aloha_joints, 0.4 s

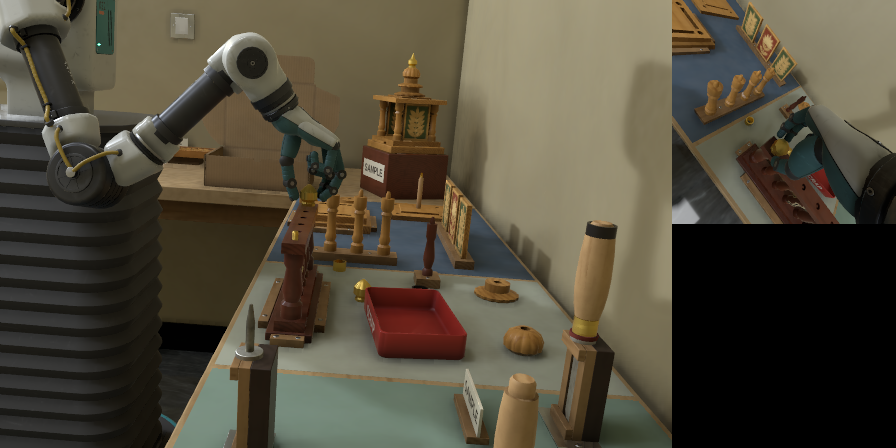R joints 23 16 117 30 -99 -9, 498 -251 932, 0 0 -100, 92 40 0, 30, tips 15 24 125, 23 69 125, 6 70 125, -10 40 63, -22 40 55. Torso joints 336. Base. Camera 568 -1233 1117, -2 97 -23, 100 4 7
[0.397, 0.287, 2.033, 0.527, -1.725, -0.161, 0.32, 0.015, 0.024, 0.125, 0.023, 0.069, 0.125, 0.006, 0.070, 0.125, -0.010, 0.040, 0.063, -0.022, 0.040, 0.055, 0.336, 0.000, 0.000, 0.000]

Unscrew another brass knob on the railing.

[0.409, -0.063, 1.985, -0.273, -1.722, 0.227, 0.24, 0.015, 0.030, 0.125, 0.023, 0.065, 0.125, 0.006, 0.065, 0.125, -0.010, 0.041, 0.066, -0.021, 0.039, 0.059, 0.336, 0.000, 0.000, 0.000]
